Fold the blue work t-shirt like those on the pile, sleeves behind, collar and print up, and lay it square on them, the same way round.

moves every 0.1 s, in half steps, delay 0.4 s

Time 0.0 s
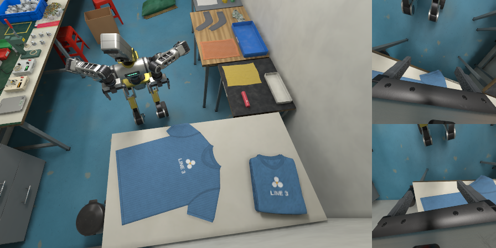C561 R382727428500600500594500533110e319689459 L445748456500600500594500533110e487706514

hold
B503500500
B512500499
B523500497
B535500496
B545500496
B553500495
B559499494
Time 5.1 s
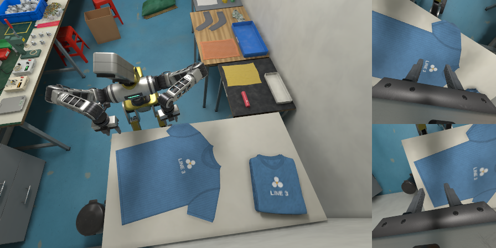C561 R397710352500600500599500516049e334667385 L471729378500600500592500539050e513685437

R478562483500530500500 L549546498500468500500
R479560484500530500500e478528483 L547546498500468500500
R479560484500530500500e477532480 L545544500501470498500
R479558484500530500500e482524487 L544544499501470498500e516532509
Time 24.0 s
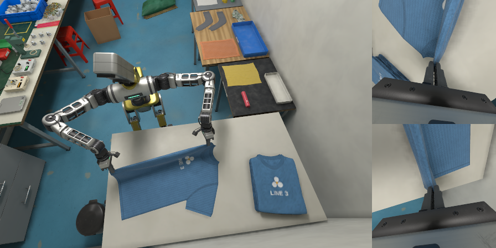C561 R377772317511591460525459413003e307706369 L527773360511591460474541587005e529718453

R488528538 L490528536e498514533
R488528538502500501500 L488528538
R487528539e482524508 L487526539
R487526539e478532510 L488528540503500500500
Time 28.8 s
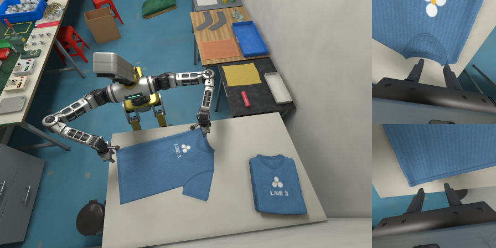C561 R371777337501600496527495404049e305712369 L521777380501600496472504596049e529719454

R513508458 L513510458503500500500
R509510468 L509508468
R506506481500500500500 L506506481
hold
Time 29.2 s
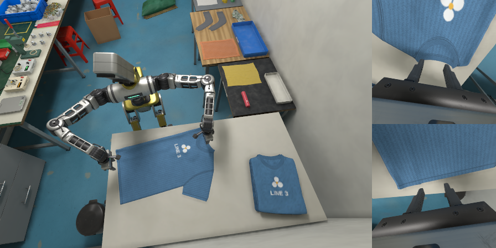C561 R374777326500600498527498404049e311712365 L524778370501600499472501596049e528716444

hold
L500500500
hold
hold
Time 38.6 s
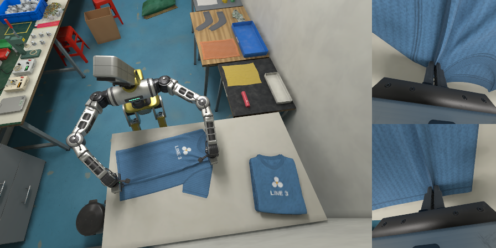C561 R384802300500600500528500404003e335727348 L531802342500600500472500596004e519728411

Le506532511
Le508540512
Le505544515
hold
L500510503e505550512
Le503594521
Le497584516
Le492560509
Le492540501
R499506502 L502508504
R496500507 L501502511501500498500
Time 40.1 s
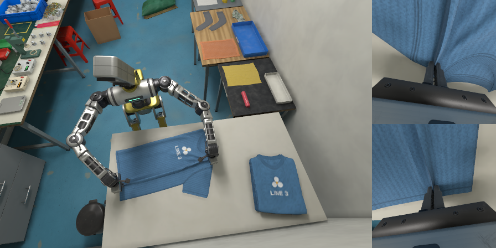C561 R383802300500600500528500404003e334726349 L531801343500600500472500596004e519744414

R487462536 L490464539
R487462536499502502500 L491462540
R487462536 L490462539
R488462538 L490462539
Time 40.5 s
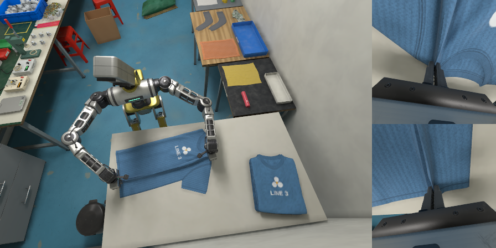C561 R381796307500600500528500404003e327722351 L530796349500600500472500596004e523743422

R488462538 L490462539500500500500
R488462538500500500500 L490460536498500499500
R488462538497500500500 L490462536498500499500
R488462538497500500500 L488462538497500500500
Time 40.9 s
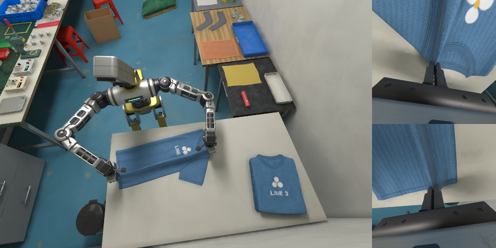C561 R379788314500600499527499404003e321719353 L528789357500600500472500596004e526740428

R488462538498500499500 L488462538497500500500
R488462538498500499500 L488462538498500499500
R488462538497500500500e473480522 L488462538498500499500
R488462538497500500500 L490462536497500500500
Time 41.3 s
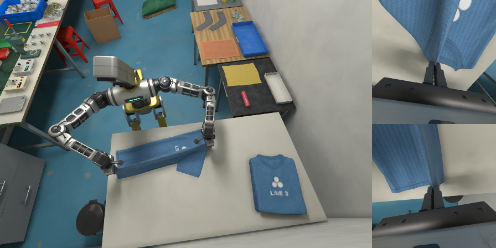C561 R376780322500600497527498404003e315715357 L525780365501600498472502596004e529737436

R490462539 L490462536497500500500
R490462536498500499500 L488462538497500500500
R490462536 L488460538497500500500
R488462538497500500500 L488462538498500499500
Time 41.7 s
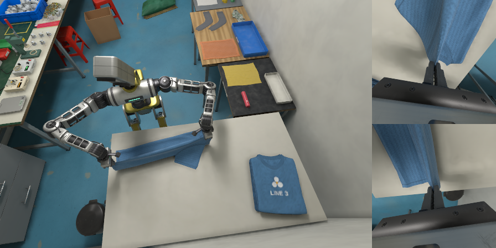C561 R374771330501600495527495404003e309711361 L523772374502600496473504596004e531734445

R490462536497500500500 L490462536498500499500
R490462536497500500500 L490462536497500500500
R488462538498500499500 L490460536496500499500
R488462538498500499500 L488460538
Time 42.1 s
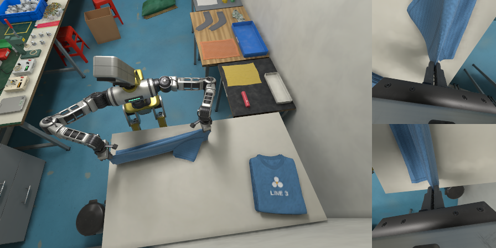C561 R372763338501600494527493404003e304709366 L520763382502600494472507596004e532730452

R490462536497500500500 L490460536498500499500
R490460536497500500500 L490462536497500500500
R490460536497500500500e489484519 L490462536497500500500
R488462538496500499500e487486521 L488460538497500500500
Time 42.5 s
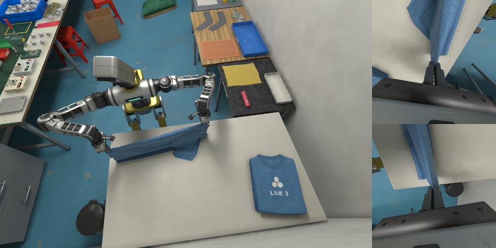C561 R370755347502600491527491404003e300707370 L518755390503600491473509596004e531727459

R490464536e489488519 L488462535496500499500
R491466532498500499500 L491466532
R492470527 L493470526
R493476520 L493478520500500500500
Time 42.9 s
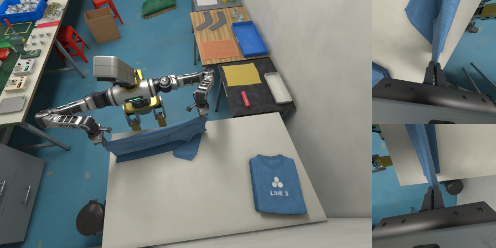C561 R367746355502599488527488405003e297705374 L516746398503599489473511596004e530725465

R495484512499500502500 L495486514498500499500e495494512
R498494506 L499492507e495494509
Le497496503
hold
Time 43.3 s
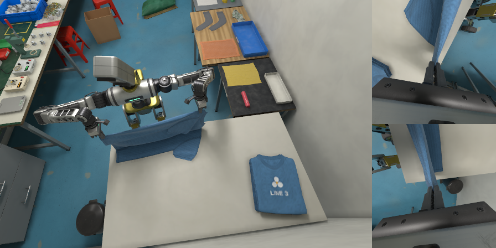C561 R365738362503599487527487405003e294703378 L514739405504599487473513595004e529724470

hold
hold
hold
hold
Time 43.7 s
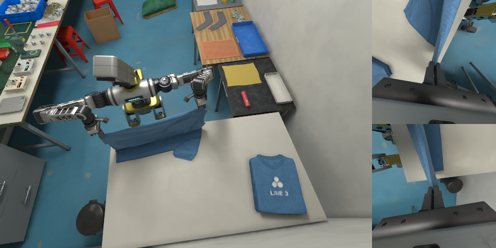C561 R365738363503599487527486405003e294702378 L513738406504599487473514595004e529723471

hold
hold
hold
hold
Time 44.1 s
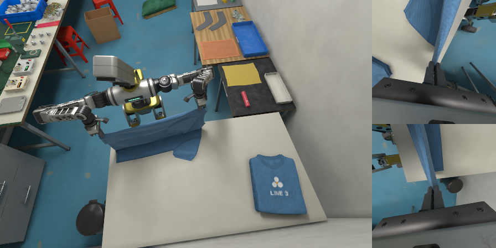C561 R365738363503599487527486405003e294702378 L514738406504599487473514595004e529723471

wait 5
R500506497 L500508497
R500516494501500498500 L502516494
R502526491 L504524490502498501500
R503530487501500498500 L503530487
R503534481503500500500 L506534484502500501500
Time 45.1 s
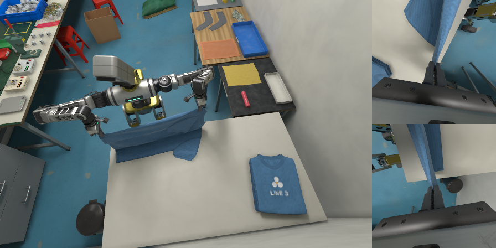C561 R365738362503599487527486405003e294702378 L513738406504599487473514595004e529723471

R504536480 L509536481504500501500
R506536478503500500500 L507536477
R507536477504500501500 L508536475503500500500
R507534474 L510534474503500500500
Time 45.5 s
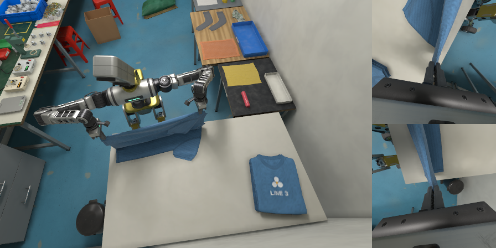C561 R366745360504599489527488405003e294705377 L514745403503599488472512595004e529723472

R507534471502500501500 L508534473503500503500
R508532470502500501500 L508532470503500503500
R509532471504500501500 L509532471503500500500
R511532470e516500485 L511532470503500500500
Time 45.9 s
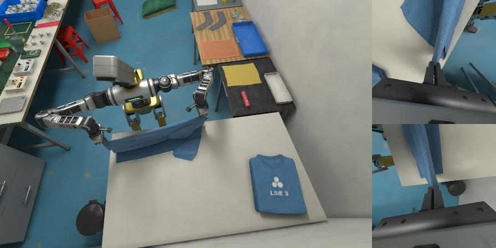C561 R367752355503600491527491404003e295707375 L516752398503600491472509596004e530724469

R509532468503500500500 L509532468503500500500
R511530467504500501500 L509530468504500501500e502524464
R511530467 L509530468e502524464
R511530467502498501500 L511532467503500500500e501524469
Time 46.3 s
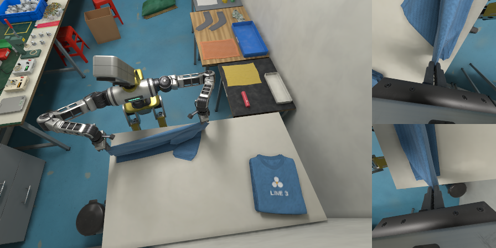C561 R369759349502600494527493404003e298709372 L518759392502600493472507596004e531726463

R509530468503500503500 L511530467503500500500
R511530467504500501500 L511530467504500501500
R511530467503500500500 L511530467
R509528468503500500500 L509530468503500500500
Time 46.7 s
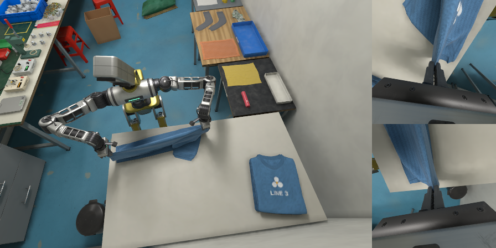C561 R371766341502600496528496404003e301709368 L520766385501600496472504596004e531731456

R509528468503500503500 L511528470504500501500
R511530467504500501500 L511528470504500501500
R509530468504500501500 L509530468504500501500
R509528468504500501500 L509528468504500501500
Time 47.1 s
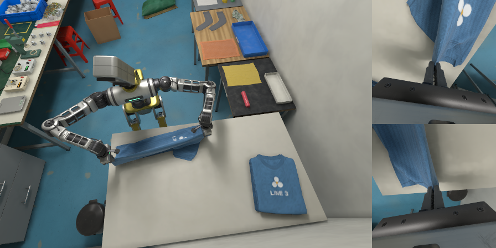C561 R373773333501600500528499404003e307712362 L522773377500600499472501596004e531736446

R511528467504500501500 L511528467504500501500
R511528467504500501500 L511528467504500501500
R511528467504500501500 L511528467504500501500
R511526467504500501500 L511528467504500501500
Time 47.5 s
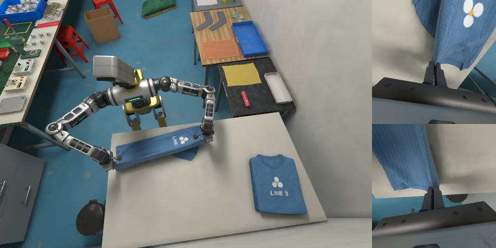C561 R375780326500600503528503404003e313714358 L524780370499600503472497596004e529740438

R511526467506500502500 L511528467504500501500
R509526465 L511526467504500501500
R509526465503500503500 L511526467504500501500
R509526465504500501500e539508486 L509526465506500500500
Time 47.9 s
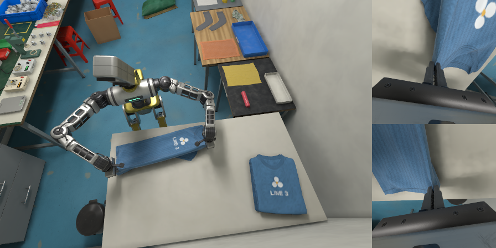C561 R378786319499600507528507404003e319717354 L526786362498600507472493596004e526743430

R511524467506500502500e546512484 L509526465504500501500
R509524465506500502500 L510524464504500501500
R512524465504500501500 L512524465504500501500
R511522467504500501500 L511522467504500501500
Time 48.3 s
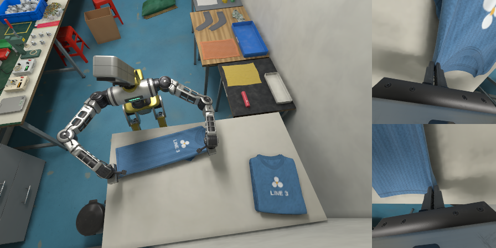C561 R379791312497599510528510404003e325720352 L528791356497599510472489595004e523744423

R509520471 L509520471504500501500
R507516477502500501500 L507514477503500500500
R503510484502500501500 L505510486503500500500
R502504491 L504506493
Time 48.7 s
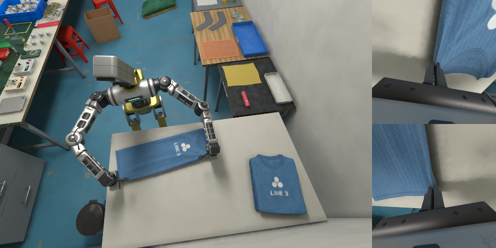C561 R382797304496599515527515405003e337725348 L530797347495599514473485595004e516744410

hold
hold
hold
L500500500
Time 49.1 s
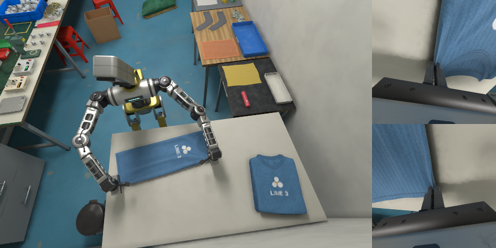C561 R383799300496599516527517405003e342727347 L532799344495599516473483595004e511743404

hold
R500500500500500500540 L500500500500500500540
R500498500500500500540 L500498500500500500540
R500498500502500501540 L500498500500500500534
R500498500502500501516
R500498500500500500500 L500496500
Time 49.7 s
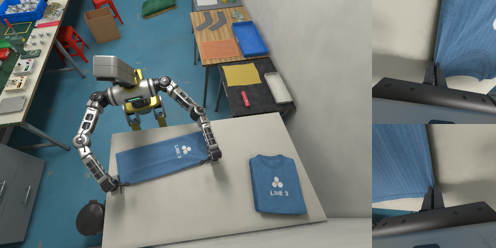C561 R383799300496599516527517405003e343727347 L532799344495599516473483595007e511743403

R498494499498500499500 L500492500
R498486499 L500486497498500499500
R501478498496498499500 L500478497496500499500
R501474498 L500472500494500498500
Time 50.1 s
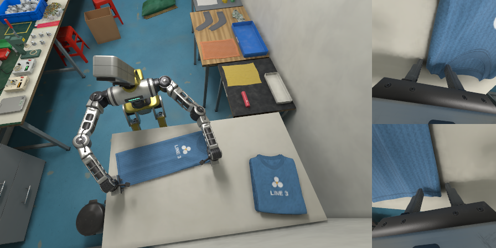C561 R383799300495599517527517405055e343727347 L532799344495599516473483595055e511743403

R498470499496500499500 L500470500494498498500
R502466501493504499500 L497468497494496498500
R506462505491510498500 L494462498493490496500
R509460514490514496500 L487460497490486496500
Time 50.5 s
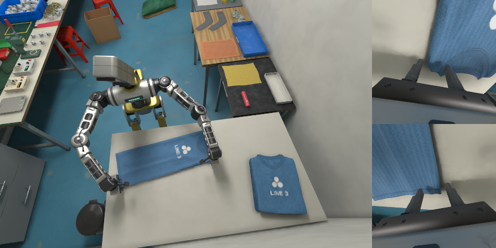C561 R383795300496599514528515405055e342726347 L532795343496599514472485595055e512742404

R515460519489516498500 L480460496490486496500
R519464524490516499500 L476466495491486498500
R522474527491514498500 L473474495491484498500
R523484531493518499500 L468484494493480496500
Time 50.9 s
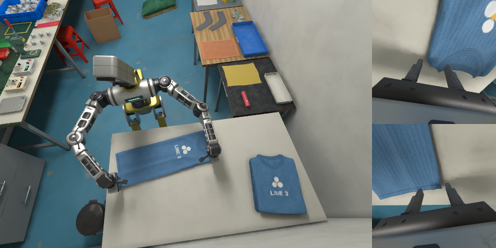C561 R384788301498600509523509403055e338721348 L531787343498600509467491594055e515740408

R527492537496528499500 L463492491497472497500
R534498543500536500500e503486503 L457498489500464500500
R540500551500538500500e513482501 L449502485500462500500
R548500561500538500500 L444502485500462500500
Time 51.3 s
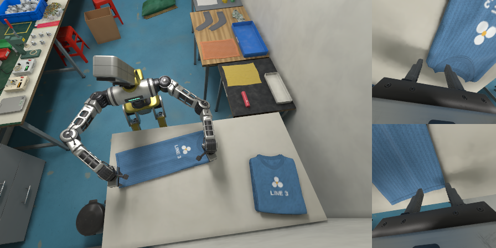C561 R389780307500600501510501400055e332715350 L524780342500600501454499589055e518740412

R553500567500538500500 L435500483500462500500
R556500573501538498500 L429500481500462500500e483500477
R560500577501540498500 L426500478500462500500e480498474
R562500578500540500500 L426500478500462500500e477496472
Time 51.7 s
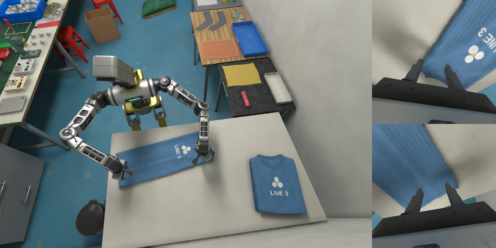C561 R396780316500600500486500401055e333712350 L515780339500600500434500576055e517741410

R562500578500538500500 L423500478500462500500e475492470
R562500578500538500500 L423500478500462500500
R562500575502540501500 L425500479500462500500
R560500571503540500500 L431500479500462500500e468498470
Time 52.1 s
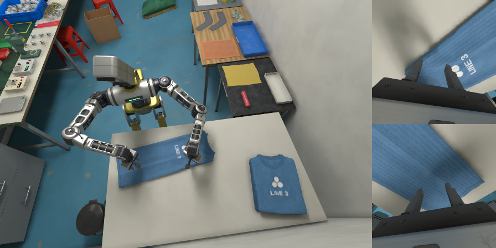C561 R410780334500600500455500411055e342709349 L498780335500600500414500551055e511742403

R555498567501538498500 L435500480500462500500e471488472
R548498561500538500500 L439500481500462500500e471490475
R545500552500538500500 L445500484500462500500
R540504546500534500500 L452502485500466500500
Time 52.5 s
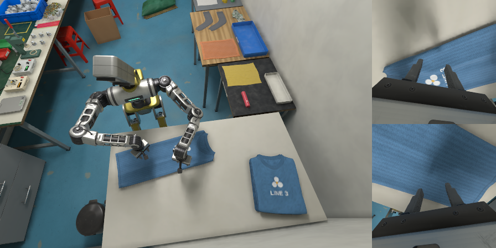C561 R422780349499600500434500425055e351706350 L483780331500600500404500528055e506742398

R537504540500526500500 L458506487500472500500
R532510536500522500500 L461510490500478500500
R528516532500522500500 L464516490500480500500
R524520527500520500500 L470520489500480500500
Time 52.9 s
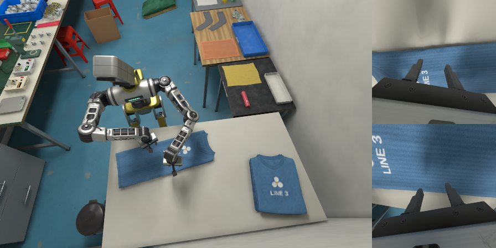C561 R434780362500600500414500449055e366704352 L469780327500600501400500497055e498740391

R523520523501518498500 L474520490500482500500
R518516519501514498500 L480516493500484500500
R512512513500512500500 L484514497498488499500
R506508508 L491508498
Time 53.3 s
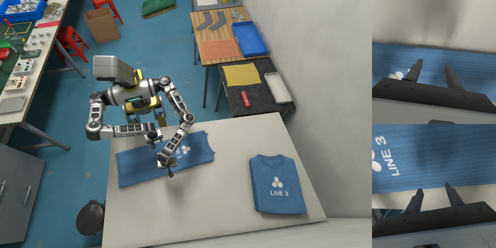C561 R440783369499600500408500462055e372704354 L462783325500600501402500483055e494741389

L496504499499498502500
hold
R500500500
hold
